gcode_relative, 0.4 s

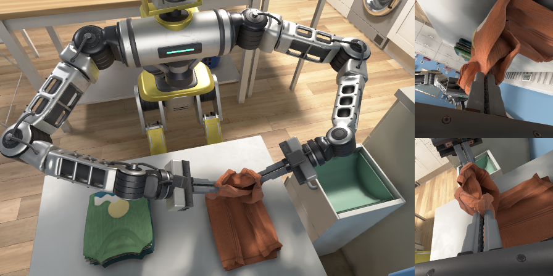R 429 13 843, 0 88 -47, 97 -11 -21, 4. L 430 150 842, 0 -88 -47, 97 11 -21, 3. Base. Camera 727 -79 1439, -60 15 -79, 24 97 1

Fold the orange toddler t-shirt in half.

T1 G91 G1 X26.4 Y-0.7 Z-6.2 A-0.2 B10.3 C-5.6 S6.3
T2 G91 G1 X26.4 Y-0.4 Z-5.7 A0.4 B9.8 C5.2 S0.0
